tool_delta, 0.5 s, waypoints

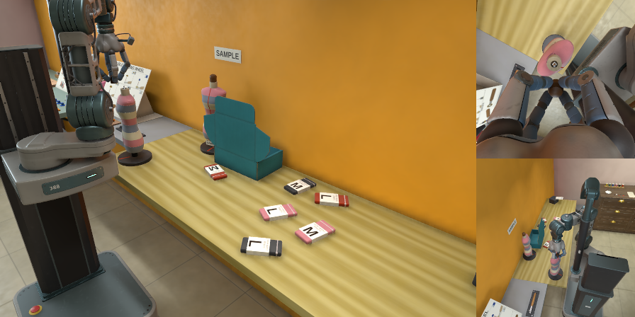R -473 294 1309, 0 100 0, -87 0 -49, 22, tips 0 -20 156, 20 0 156, 0 21 156, -21 0 156. Base. Camera 634, 0 44 90, 100 1 0

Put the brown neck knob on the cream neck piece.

R511488500500500500485t500522488i463502474m499463474r535502476
